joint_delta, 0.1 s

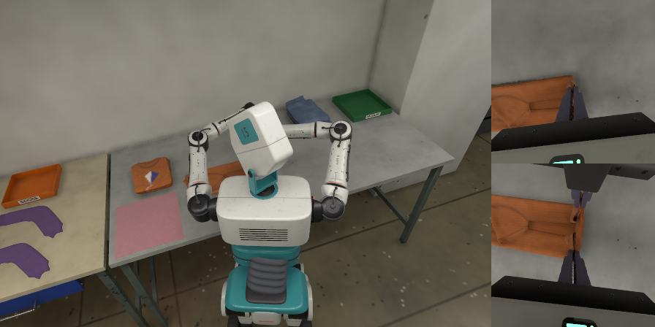R joints 118 14 -102 100 -75 69 62, 441 42 896, 22 19 -96, 39 -92 -10, 4. L joints 107 13 -98 65 101 -95 -107, 565 96 894, 7 8 -99, 38 -92 -5, 4. Torso joints 213. Base. Camera -682 -54 1936, 73 11 -67, 8 -99 -8

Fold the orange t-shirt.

R513466520475517513514499 L517550513552504488505498 B500500500
